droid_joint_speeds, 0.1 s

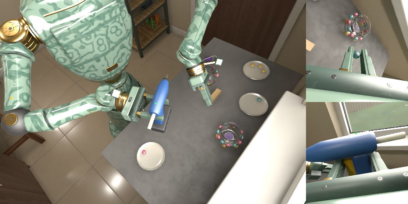R joints 76 33 -92 110 -16 -48 -68, 570 15 1082, 79 61 1, 61 -79 0, 51. L joints 97 47 -113 107 -161 57 117, 591 210 948, 69 -10 -72, 47 -69 55, 17. Torso joints 342. Base. Camera 852 -113 1625, -50 19 -84, 57 81 -16

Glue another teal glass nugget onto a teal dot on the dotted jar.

[-0.11, -0.67, -0.04, -0.57, -0.16, 0.05, 0.03, 0.55, -0.05, 0.98, 0.48, 0.51, 1.35, -0.62, 0.60, 0.89, 0.002, 0.000, 0.000, 0.00]
